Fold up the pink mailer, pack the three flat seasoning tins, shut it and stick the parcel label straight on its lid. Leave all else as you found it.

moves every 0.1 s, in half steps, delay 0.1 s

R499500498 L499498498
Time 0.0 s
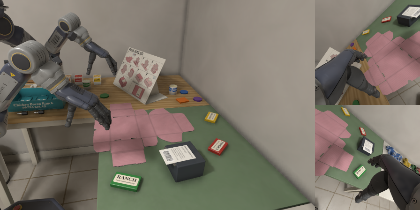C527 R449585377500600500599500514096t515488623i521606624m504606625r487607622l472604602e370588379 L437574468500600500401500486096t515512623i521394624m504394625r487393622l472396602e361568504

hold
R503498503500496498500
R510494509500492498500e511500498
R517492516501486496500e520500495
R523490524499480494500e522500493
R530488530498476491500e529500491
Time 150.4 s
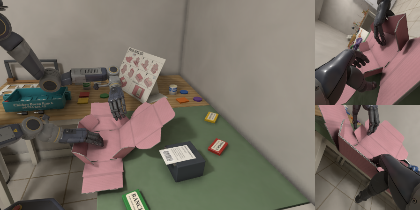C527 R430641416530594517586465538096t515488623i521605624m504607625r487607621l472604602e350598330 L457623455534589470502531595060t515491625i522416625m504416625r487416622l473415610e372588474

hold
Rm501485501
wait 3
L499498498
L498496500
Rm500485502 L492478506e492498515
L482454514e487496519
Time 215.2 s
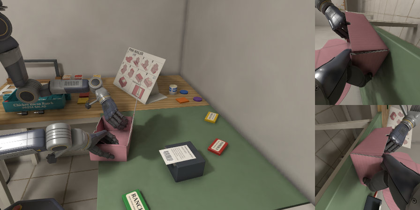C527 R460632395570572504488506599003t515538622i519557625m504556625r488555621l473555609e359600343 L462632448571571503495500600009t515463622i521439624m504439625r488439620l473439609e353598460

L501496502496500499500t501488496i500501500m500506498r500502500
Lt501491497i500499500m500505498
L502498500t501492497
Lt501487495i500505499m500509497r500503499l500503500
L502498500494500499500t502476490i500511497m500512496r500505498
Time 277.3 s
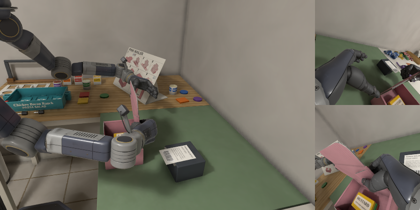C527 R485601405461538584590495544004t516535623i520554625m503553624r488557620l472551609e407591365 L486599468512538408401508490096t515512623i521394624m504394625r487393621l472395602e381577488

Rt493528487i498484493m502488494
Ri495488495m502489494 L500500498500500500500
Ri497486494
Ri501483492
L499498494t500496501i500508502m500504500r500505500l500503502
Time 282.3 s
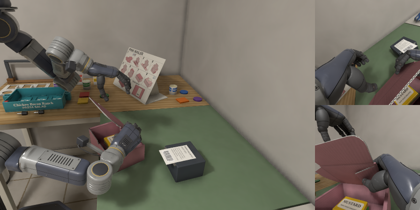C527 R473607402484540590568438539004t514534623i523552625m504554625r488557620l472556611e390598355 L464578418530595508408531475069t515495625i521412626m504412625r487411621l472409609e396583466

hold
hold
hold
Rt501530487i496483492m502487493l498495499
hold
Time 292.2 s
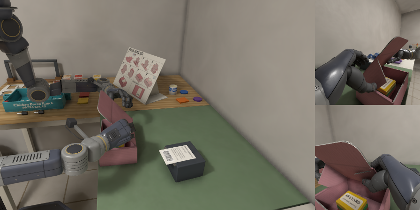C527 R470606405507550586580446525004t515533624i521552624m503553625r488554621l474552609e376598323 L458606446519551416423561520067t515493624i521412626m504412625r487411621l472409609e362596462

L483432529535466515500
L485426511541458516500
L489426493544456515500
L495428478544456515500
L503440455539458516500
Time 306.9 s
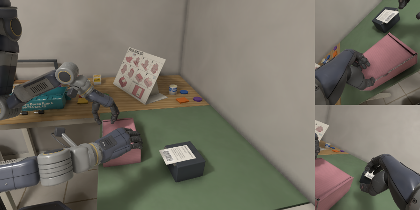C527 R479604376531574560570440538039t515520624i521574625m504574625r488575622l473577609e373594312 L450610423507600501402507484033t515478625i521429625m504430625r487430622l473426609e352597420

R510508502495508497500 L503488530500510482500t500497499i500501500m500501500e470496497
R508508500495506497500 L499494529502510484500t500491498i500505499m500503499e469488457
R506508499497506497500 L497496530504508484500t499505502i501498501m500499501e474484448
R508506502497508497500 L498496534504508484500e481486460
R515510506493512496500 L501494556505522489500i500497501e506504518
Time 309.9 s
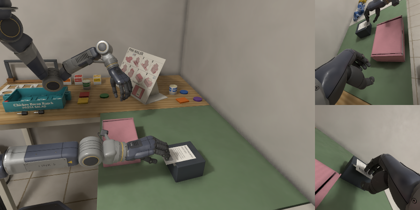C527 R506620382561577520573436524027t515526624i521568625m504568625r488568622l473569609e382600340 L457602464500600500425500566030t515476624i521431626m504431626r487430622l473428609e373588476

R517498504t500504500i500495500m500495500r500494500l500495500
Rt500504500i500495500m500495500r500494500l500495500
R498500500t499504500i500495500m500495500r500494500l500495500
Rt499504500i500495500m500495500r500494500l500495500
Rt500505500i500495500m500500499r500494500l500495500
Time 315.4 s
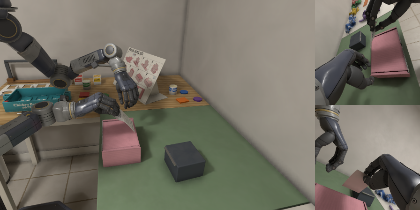C527 R463592411580555523554417508000t515542623i521552625m504553625r488550621l473551609e378599324 L466602445500600500439500579030t515476624i521431626m504431626r487430622l473428609e384584477

R502530499492494500500 L518502443500508500500
R497538495 L523502430500510500500
R489538495 L525502430500510500500
R477536494500498500500 L523502430500510500500
R469534492 L523500431499510498500
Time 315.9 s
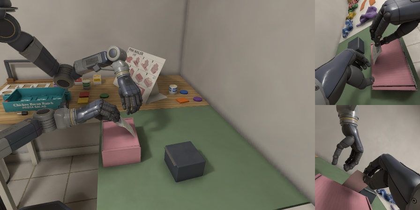C527 R462600411580556523554417513000t515542623i522552625m504554625r488550621l473551609e378598322 L471602432500600500444500583030t515476624i521431626m504431626r487430622l473428609e392582474

R471536493 L523500431499510498500
R475540494 L522506437500510500500
R479542495 L508528459500506500500
R483540496 L496550484e485514492
R488524497 L488558497e474520496
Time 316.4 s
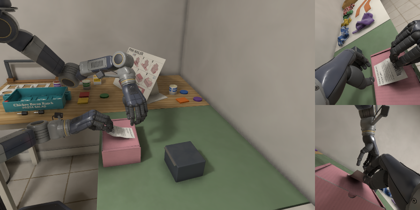C527 R455610409580556524554417513000t515542623i522552625m504554625r488550621l473551609e377597318 L477605415500600500452500588030t515476624i521431626m504431626r487430622l473428609e400579468

Rt500509497m500495497 L489552502e477518494
L492542500e483514494
L496530499
L496516499
hold
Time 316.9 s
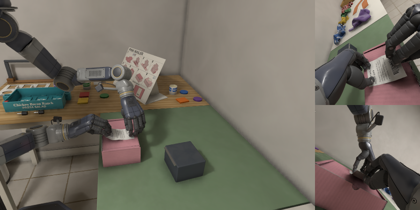C527 R454613409580556524554417513000t515541623i522552624m504553624r488550621l473551609e377597318 L475617415501600499451501587030t515476624i521431625m504432625r487430622l473428609e395583467

L498516500
R500500500 Lm500499500
Lt501499500
Lm500498501
Li500498500
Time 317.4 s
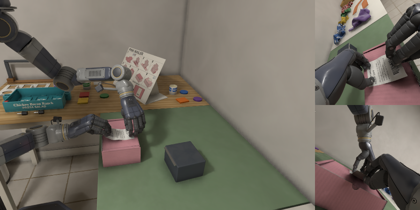C527 R454614409580556524554417513000t515541623i522552624m504553624r488550621l473551609e377597318 L475617415501600499451501587030t515476624i521432625m504431625r487430622l473428609e396583467

Lt501498500m500498501
R500500502
hold
hold
Rt501508497i499493497m500497498
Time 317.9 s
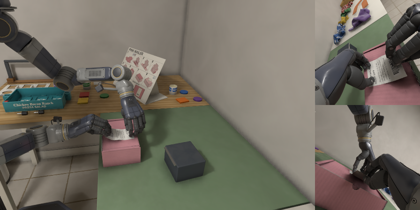C527 R454614409580556524554417513000t515541623i522552624m504553624r488550621l473551609e377597318 L475617415501600500452501587030t515476624i521431625m504431625r487430622l473428609e396583467

R500498502t500503499i499498499m500499499 Lm500497501
Rt500499500i500501500m500501500r500501500l500501500
Rt500498500i500502500m500502500r500503500l500503500 Lt501497500
Rt501497500i501503500m500504500r500504500l500504500 Li501498500
Rt501496500i501505500m500505500r500505500l500505500 Lt501497501
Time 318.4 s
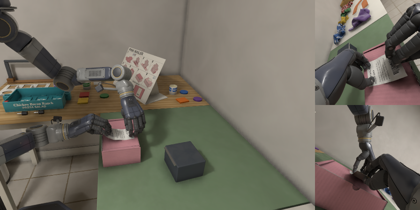C527 R454613409580556524554417513000t514539623i522553624m504555624r488552620l473553609e377597318 L475617415501600500452501587030t515476624i521431625m504431625r487430622l473428609e396583467

Rt501488501i500511501m500510501r500509500l500514500 Li500498501
Rt502487501i499510501r500510501 L496516499i500500501
Rt502488501m500506501r500509501l500509500 Li499502500m499498501
Rt502492500i499503500
Rt502495500 Lt501498499m499499501
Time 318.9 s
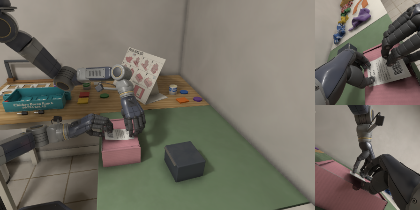C527 R454613409580556524554417513026t514524624i521565625m504565625r488565621l473568609e377597318 L475617415500600500451500587031t515476625i521430626m504430625r487430622l473428609e396583467

Ri500501500r500501500
R498498500t502499500
Rt502500500
R498500500500500502500t502501500
R504500499497502514500t500504500
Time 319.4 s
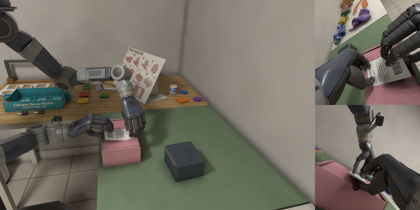C527 R454613409579556524554417514029t516522624i521566625m504566625r488567621l473568609e377597318 L475617415501600499452501588031t515476624i521431625m504430625r487430622l473428609e396583467

R510498500493502527500t499505500 Li501500500
R512496503492500533500 Lt500497500m500499502
R512496503492500533500
R512498501492500533500
R512500501491500535500 Lm501499501
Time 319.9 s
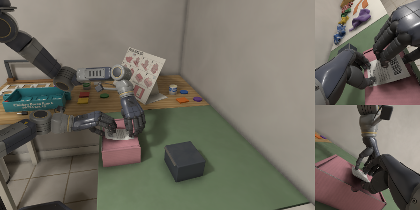C527 R456614410563576519574435518024t516527624i521566625m504566625r488567621l473568609e377597321 L475617415501600499452501587031t515476625i522431625m504431626r487430622l473428609e395583467

R510500502491500535500 Li499500500
R508500502492500531500 Lt500496499
R498500500495498519500
R488500497
R483502496
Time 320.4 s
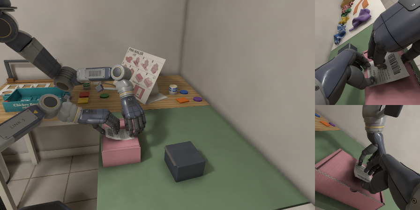C527 R457614410542590514587456522024t516527624i521566625m504566625r488567621l473568609e379599328 L475617415501600499451501587031t516476624i521431625m504430625r487430622l473428609e395583467

R483500496
R488498497 Lm500500501
Li501500500
Lt499496500
hold
hold
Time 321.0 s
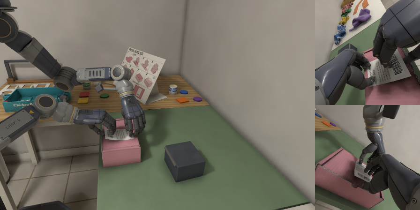C527 R454614409542590514587456522024t516527624i521566625m504566625r488567621l473568609e378599326 L475617415501600499451501587030t515476624i522431625m504430625r487430622l473428609e395583467

Lm500500501
R491498496 Li499500500
R473496491
R467490473 Lm500501501
R478480445e482486446 Lt499496499
R495478420 L494508499
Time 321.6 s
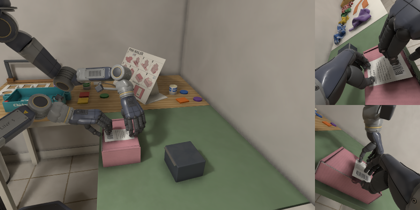C527 R450613407542590514587456522024t516527624i521566625m504566625r488567621l473568609e376598322 L475617415501600499451501587030t515476625i521431625m504430625r487430622l473428609e395583467

R510478408 L492490498t498496499
R517476403 L482482498t499500500
R515474405 L468486494t501503501
R510478426 L466506494m500500499
R505490464 L481524495
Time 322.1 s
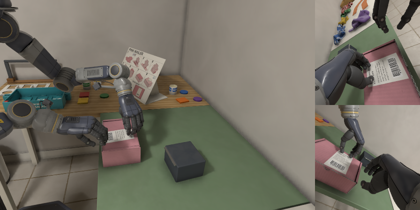C527 R452607382541590515587456522024t516527624i521566625m504566625r488567621l473568609e366589304 L472615414500600500451501587027t514473624i521431625m504431626r487430622l473428609e393585467

L496526499t500501500
L500516502m500499500
L498506501
L496488501
L486482499t500501500i501500500
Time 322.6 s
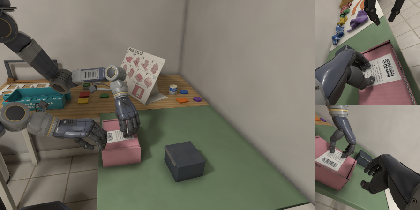C527 R453605378542590514587456522024t516527624i521566625m504566625r488567621l473568609e363587302 L469617413500600500452501587029t515475624i521431625m504431625r487430622l473428609e391586466

L470486495
L467504492
L483524496
L496528499
L500516500
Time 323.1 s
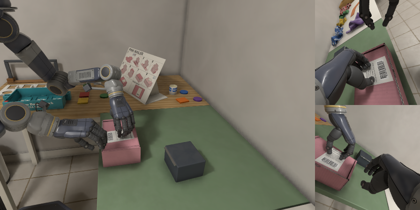C527 R453605378542590514587456522024t516527624i521566625m504566625r488567621l473568609e363587302 L464617412500600500451501587030t515476624i522431625m504431625r487430622l473428609e387589465

L498506500t500499500i499500500
L496488501
L486480499
L471484493e483506504
L467504492
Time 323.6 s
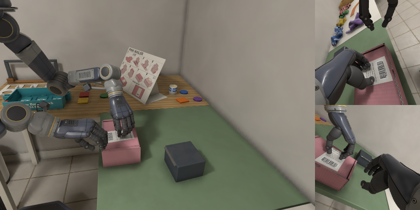C527 R453606378542590514587456522024t516527624i521566625m504566625r488567621l473568609e363587302 L464615412500600500452500587030t515476624i521431625m504431625r487430622l473428609e387589465

L483524496
L496528499
L500516500
L498504501
L496486501
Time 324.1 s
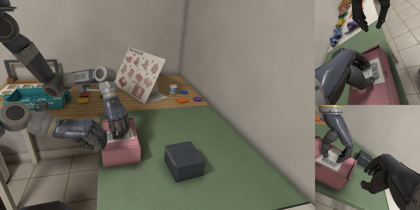C527 R453605378542590514587456522024t516527624i521566625m504566625r488567621l473568609e363587302 L460617411501600499452501587030t515476624i521431625m504431625r487430622l473428609e383591465

L486478497i501499500
L471484493i501500500
L469506492
L483526496
L496530499
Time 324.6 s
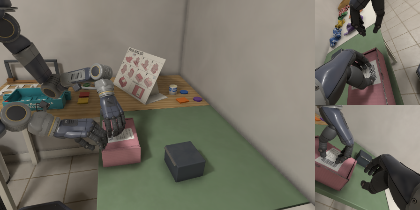C527 R453605378542590514587456522024t516527624i521566625m504566625r488567621l473568609e363587302 L455616410500600500452501587030t515475624i522431625m504430625r487430622l473428609e379593463

L500516502
L499498504i499500500
L499470504
L503446523497496497500
L505442557493488494500
